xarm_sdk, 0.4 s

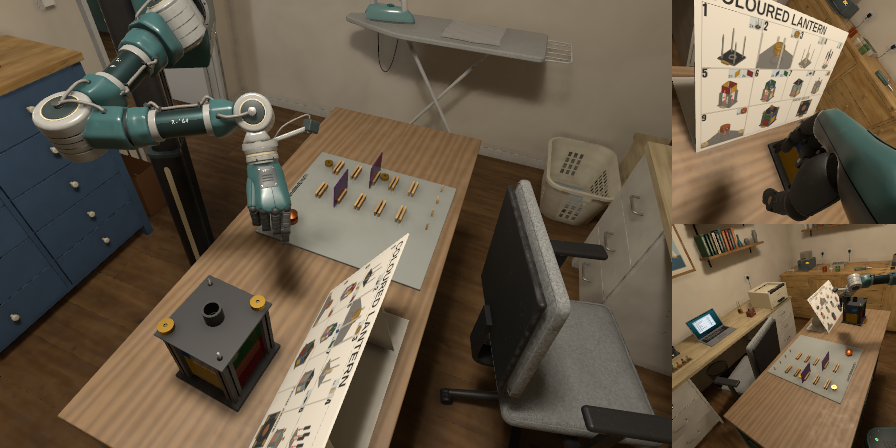R 262 -582 212, 0 -1 -100, 14 -99 1, 30, tips 15 16 124, 15 78 125, 6 43 74, -10 39 65, -22 39 60. Base. Camera 289 -1145 769, 10 71 -70, 99 -13 2
arm.set_servo_cartesian([261.9, -582.2, 211.9, 179.7, -0.1, 8.1])
arm.set_gripper_position(264)
arm.move_thumb(14.8, 15.8, 124.5)
arm.move_index(15.4, 78.0, 125.5)
arm.move_middle(6.2, 43.4, 74.4)
arm.move_ring(-10.0, 39.3, 65.4)
arm.move_little(-21.6, 38.9, 59.5)
base.move(0.0, 0.0, 0.0)

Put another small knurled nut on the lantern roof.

arm.set_servo_cartesian([289.2, -499.1, 190.4, 179.7, -0.4, 37.2])
arm.set_gripper_position(266)
arm.move_thumb(14.4, 15.7, 124.8)
arm.move_index(15.4, 78.3, 125.4)
arm.move_middle(6.2, 43.4, 73.9)
arm.move_ring(-10.0, 40.3, 66.1)
arm.move_little(-21.3, 38.9, 59.3)
base.move(0.1, -0.2, 0.0)
